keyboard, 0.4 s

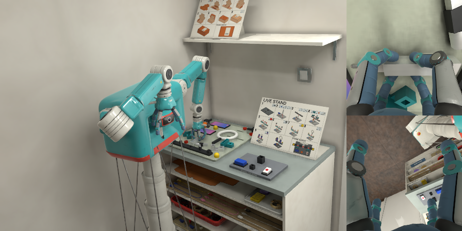R -78 508 1295, 0 100 0, 53 0 85, 126, tips 0 -73 123, 72 0 123, 0 72 123, -72 0 123. L 70 940 2105, 0 100 0, 5 0 -100, 28, tips 0 20 122, 20 0 122, 0 -21 122, -21 0 122. Base. Camera 961, -4 34 94, 99 11 0

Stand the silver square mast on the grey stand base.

L> d6 r29 s5 x15
